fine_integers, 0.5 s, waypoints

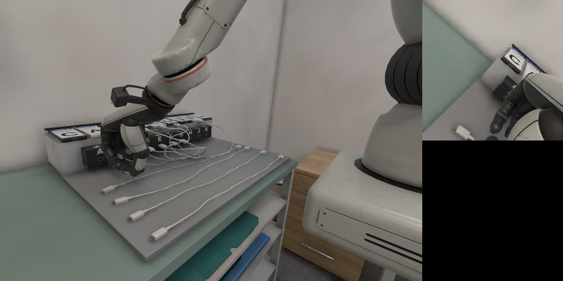R 560 276 43, 11 0 -99, 98 15 11, 0, tips 25 53 152, 26 81 155, 9 61 102, -14 57 91, -30 56 82. Base. Camera 123 486 254, 62 -74 -27, -76 -65 5
55967,27648,4301,19955,23207,1107,0,2503,5303,15232,2593,8121,15473,925,6098,10237,-1386,5696,9107,-3020,5602,8198,0,0,0

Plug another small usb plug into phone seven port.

55867,28278,3531,19974,23208,1138,262,2435,4906,15433,2524,8417,15641,826,6207,10552,-1388,5697,9403,-3016,5617,8419,22,-1,1
